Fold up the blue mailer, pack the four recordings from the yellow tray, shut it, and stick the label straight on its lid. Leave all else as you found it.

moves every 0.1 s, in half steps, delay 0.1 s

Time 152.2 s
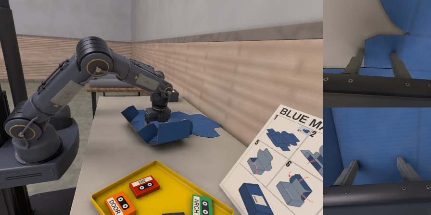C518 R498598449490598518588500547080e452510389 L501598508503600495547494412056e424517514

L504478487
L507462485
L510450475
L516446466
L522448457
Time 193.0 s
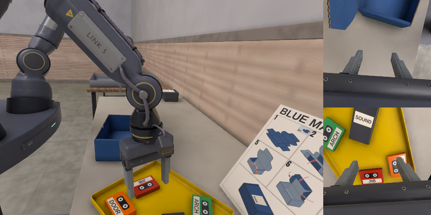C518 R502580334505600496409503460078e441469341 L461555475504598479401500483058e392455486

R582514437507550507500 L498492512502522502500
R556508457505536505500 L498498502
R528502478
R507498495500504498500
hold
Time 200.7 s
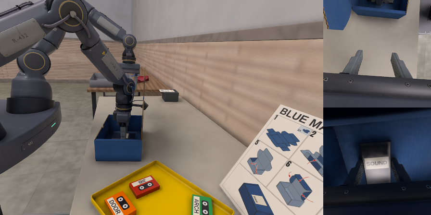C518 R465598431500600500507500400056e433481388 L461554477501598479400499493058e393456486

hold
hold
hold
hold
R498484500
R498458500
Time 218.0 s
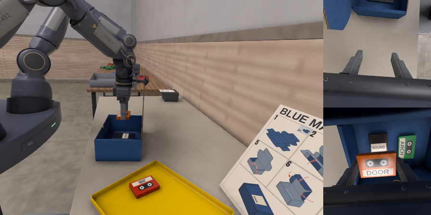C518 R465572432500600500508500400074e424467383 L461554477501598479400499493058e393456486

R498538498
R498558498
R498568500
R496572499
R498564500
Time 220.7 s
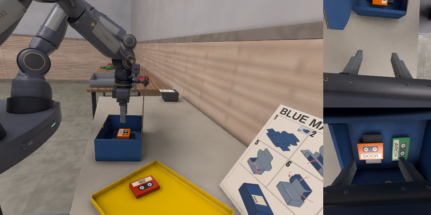C518 R465572424500600500515500401087e425464378 L461554477501598479400499493058e393456486

R501502391500478500500
R499502378500476500500
R501504374500476500500
R509506376500478500492
R519510375498480500500
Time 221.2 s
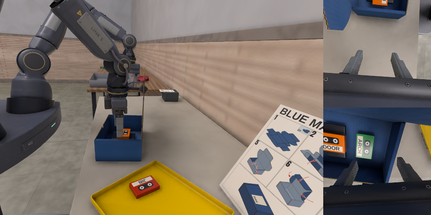C518 R466574393500600501535501406072e427457357 L461554477501598479400499493058e393456486

R531512379498480500500
R543514394500484500500
R554516408500486500500
R572520425500486500500
R584524437498486500500
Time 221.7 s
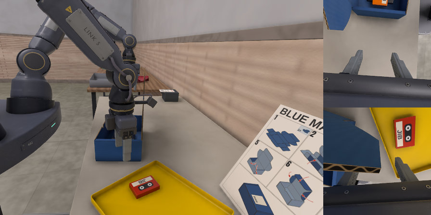C518 R479578367500600501549501413072e433461341 L461554477501598479400500493058e393456486

R582522449498490500500
R565516463500492498500
R538508478
hold
hold
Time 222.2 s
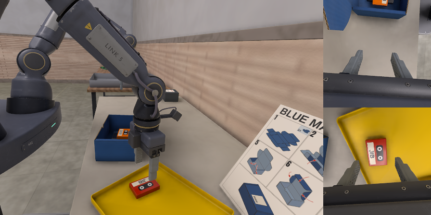C518 R493582358500600500554500416072e440469337 L461554477501598479400499493058e393456486

hold
hold
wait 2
R498498502
hold
hold
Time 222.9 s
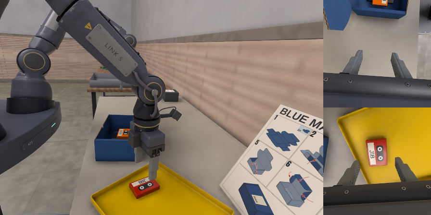C518 R493582359500600500554500416072e440469337 L461554477501598479400499493058e393456486

hold
R500516500
R500534500
R502548500
R502550500
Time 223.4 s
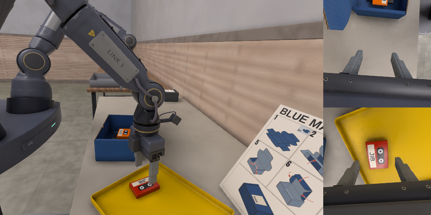C518 R494588359500600500554500416072e443472338 L461554477501598479400499493058e393456486

R500548500
R500538500500500500500
R498526498
R498512498
R498504500
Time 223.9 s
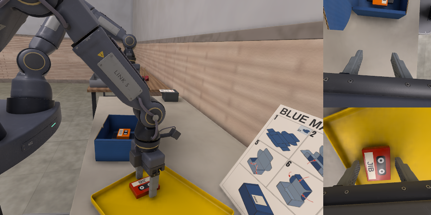C518 R494597359500600500554500416072e447478340 L461554477501598479400499493058e393456486

hold
hold
R498498500500500500476
hold
hold
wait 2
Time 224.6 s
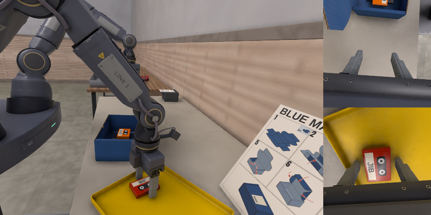C518 R494597359500600500554500416058e448478340 L461554477501598479400499493058e393456486

hold
hold
hold
R498474498
R496450497
R488444500
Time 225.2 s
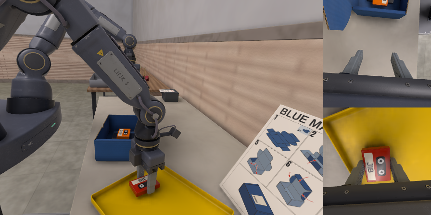C518 R494592359500600500554500416051e445475339 L461554477501598479400499493058e393456486

R471454501
R440460508500502500500
R410462515500506500500
R408466525500508500500
R431472537500508500500
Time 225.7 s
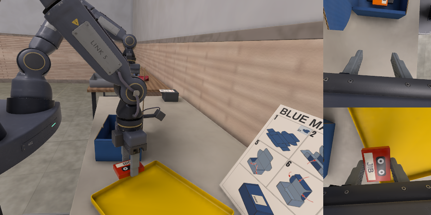C518 R478582362501600500551500414051e434462339 L461554477501598479400499493058e393456486

R458476556500510502500
R481478566500512502500
R489478563500512500500
R486474558500514500500
R475474563500518500500
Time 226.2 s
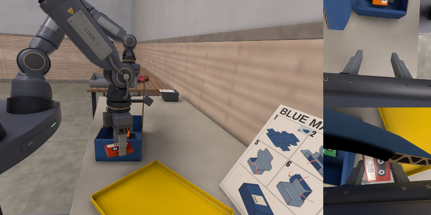C518 R471576378500600500542500409051e429458349 L461554477501598479400499493058e393456486

R466476577500522500500
R471482598500530500500
R485490611502538500500
R494494605502536500500
R495496586502530500500
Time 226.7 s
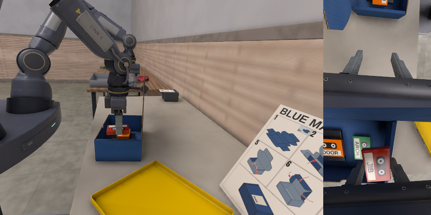C518 R466572404500600499515500401051e425459366 L461554477501598479400499493058e393456486

R496498546502516498500
hold
R500498498
R500498498500500500500
hold
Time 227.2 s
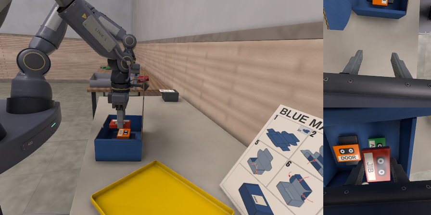C518 R466572410500600500508500400051e424460370 L461554477501598479400499493058e393456486

R498502498
R499516496
R499536496
R498558498
R498570498
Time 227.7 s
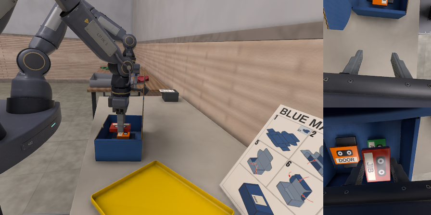C518 R466579410500600500508500400051e427464373 L461554477501598479400499493058e393456486

R498568498
R498564498
R498548498
R498528498
R498510500
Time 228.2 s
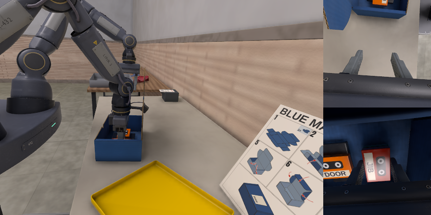C518 R466594410500600500508500400051e432471377 L461554477501598479400499493058e393456486

hold
hold
R498498498
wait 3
R498498498500500500513 L511498498
R498494500 L523496496
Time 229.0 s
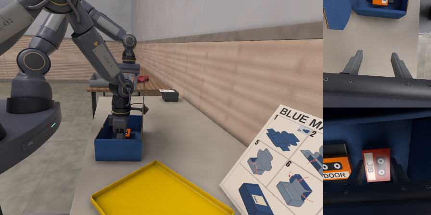C518 R466594410500600500508500400051e433472378 L461554477501598479400499493058e393456486

R498474500 L531496497
R498448498 L531496497
R498422498 L529496497
R499404496500498498500 L529496497
R498404487505488497500 L529498499500500498500
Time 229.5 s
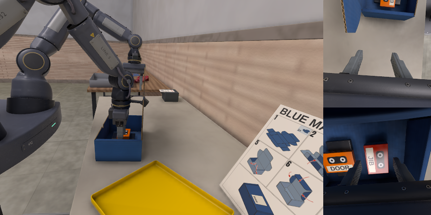C518 R466582410500600500508500400064e427463372 L469553476501598479400499493058e400459487

R500418476509476493493 L529498497
R503424460514460488500 L529496497
R505424450521444483488 L529496497
R507428446523438482500 L529496497
R511428449524438480496 L529498497
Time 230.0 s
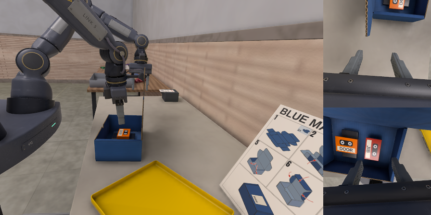C518 R467562402507599512536508407052e420453354 L477553476501598479400500493058e405462488

R518428454522436479500 L529498497
R523430459522438479500 L529498497
R516444466519448485500 L529496495
R509460471516458489500 L529498495
R517466474517458487500 L529498495
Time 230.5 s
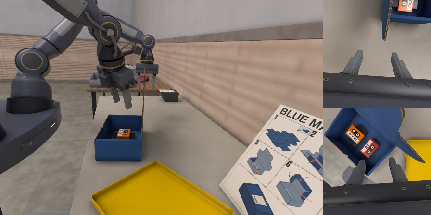C518 R472544390510592538582514445048e413450323 L486553475501598479400500493058e413466487

R533466475517452485500 L529498495
R548470480519444483500 L530498493
R557476487521442481495 L530500493
R554484495521448483500 L529500495
R542494505520458487490 L527498495
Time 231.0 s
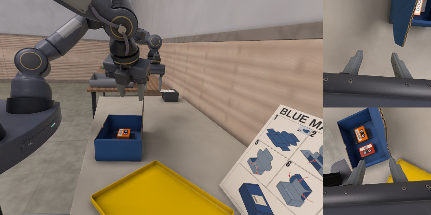C518 R483536385501583556599506490048e422458314 L494553474501598479400500493058e419471486

R523510520520474491500 L515498496
R508526534519488495482
R498542548523494498500
R494550558524498500496
R493548552522500502500
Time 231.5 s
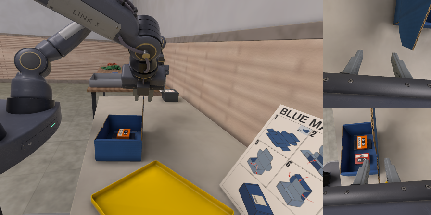C518 R487542394494571571600500508026e434470310 L497553474502598479400500493058e421472485

R493536539516500501474
R496518524510502502500
R496506510
hold
hold
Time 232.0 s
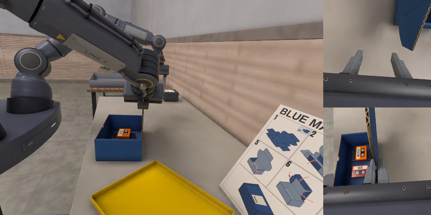C518 R487549401494563577600500507002e438476310 L497553473502598479400500493058e421472485

hold
L497506479496500501500
L497514459492500501500
L494516452490500498500
L489514458490500498500
L476508476488500498500
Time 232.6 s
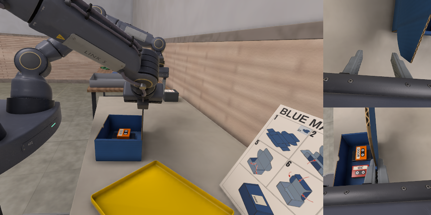C518 R487549401494563577600501507002e438476310 L496556466502596474400500493058e421472485

L463502492486500498500
L450500495478500498500
L447498489470500499500
L447498479466500498500
R500500498500502500500 L453498466466500496500
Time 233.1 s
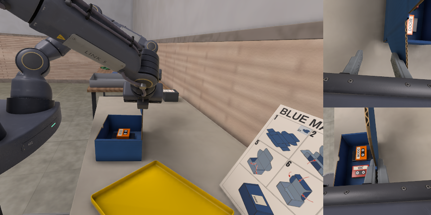C518 R486549401493563577600500509002e438476310 L486557462503590456400500492058e412471493

L462498451466500498500
L473498443466500498500
L486498443468502499500
L493500444468502497489
L500500451470500497500
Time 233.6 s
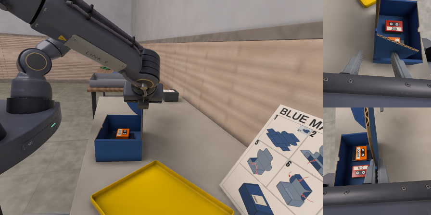C518 R487549401493563577600501509002e438476310 L479557450505572431400500493058e409476500

L507500461476498498465
L512500476484498499500
L514500490490500500460
L515500496494500499460
L514498498496500499470
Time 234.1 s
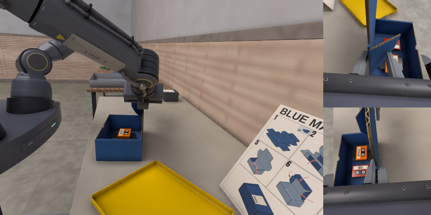C518 R487549401494563577600500507002e438476309 L482557443505560420400499493023e412483503

L505498497498500500500
L500498498
R498500500
hold
R498500500500502500514
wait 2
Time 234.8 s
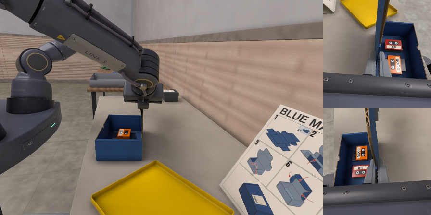C518 R487549401494563577600500508002e438476310 L483557443505559419400500494005e413484503

hold
hold
hold
R499494496500500500512
R500478478492500499500
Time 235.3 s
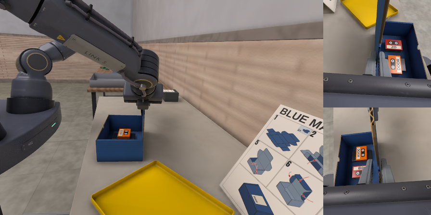C518 R487549401494563577600501507028e438476310 L483557443505559419400499493005e413484503

R501462458484500497517
R504446442476500498500
R507444434472500497509
R518458444472500497500
R531480461474500498506
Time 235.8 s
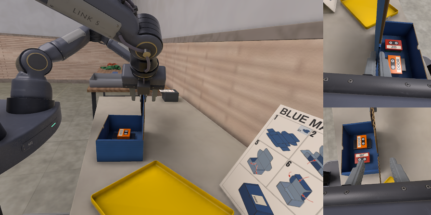C518 R489537387496578563600500507051e429464312 L483557443505559419400500493005e413484503

R553500473468500499500
R569516475462500497500
R558528484466500496500
R534540492474500498500
R513562498478500498500
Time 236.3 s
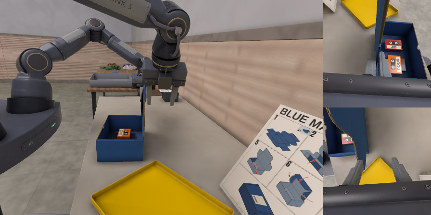C518 R503542382497592539600501507057e437467324 L483557443505559419400499493005e413484503

R502578500480500497500
R492566501486498498500
R482544497
R467520492508500499500
R451506490518502501500
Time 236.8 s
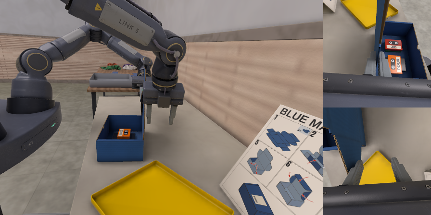C518 R500557382497595531600500508057e439469327 L483557443505559419400500493005e413484503

R442498496528502501500
R441498510534500502500
R445498527538498504500
R448498542538498504500
R462498554538498504500
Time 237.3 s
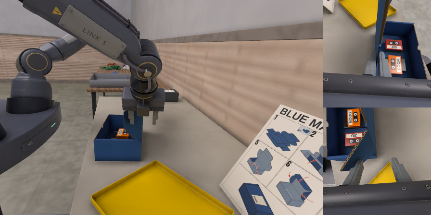C518 R486557386496582558600500507057e434469312 L483557443504559419400500495005e413484503

R473498560538498504494
R486500556536500504500
R493500550530500503468
R504500533522500502500
R509498518514500500463
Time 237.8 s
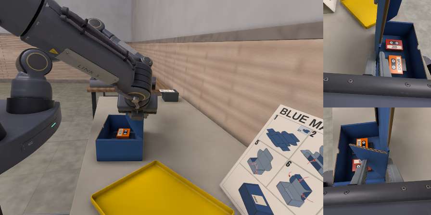C518 R484557399494562578600500508026e439481305 L483557443505559419400500494005e413484503

R510500510508500501500
R509500506506500501500
hold
hold
hold
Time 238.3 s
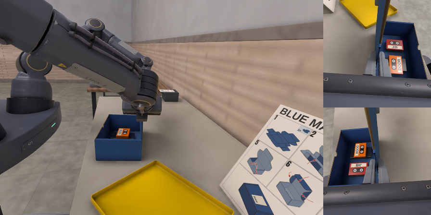C518 R486557400493559580600500509004e441485304 L483557443504559419400500494005e413484503

hold
R502500502500504500521
hold
hold
hold
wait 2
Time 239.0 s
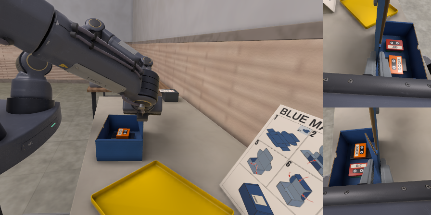C518 R486557401493559580600501508025e442485305 L483557443505559419400499493005e413484503

hold
hold
R500490488496500499509
R503474468486500498500
R508458453476500496520
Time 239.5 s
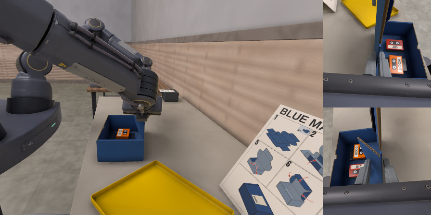C518 R487556399493561579600501508025e439481305 L483557443506559419400499492005e413484503

R511448447468500497500
R516444454464500498513
R526436468460500497500
R537432486458500497508
R546434502456500496500
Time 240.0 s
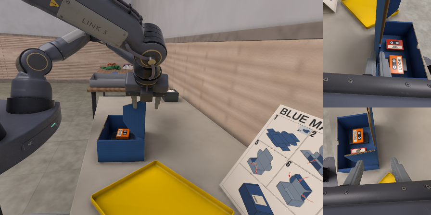C518 R491543388495580560600500507055e432467313 L483557443506559419400500492005e413484503

R550444517458500497506
R548454529462500497500
R534468538466498498500
R518478550469498501500
R503484565469498503500
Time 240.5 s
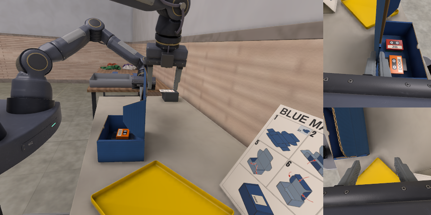C518 R504529395496597525600502508069e440468341 L483557443506559419400500493005e413484503

R492490580466498506500
R481492584470498507500
R472494570479500506500
R465494549488500508500
R460496530495500507500
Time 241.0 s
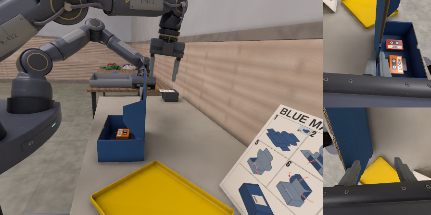C518 R500526414490600500599510508069e443479369 L483557443506559419400500492005e413483503

R455502517499500508500
R445510511501500508500
R446520507500500510500
R447532503500500510500
R455542500501500508500
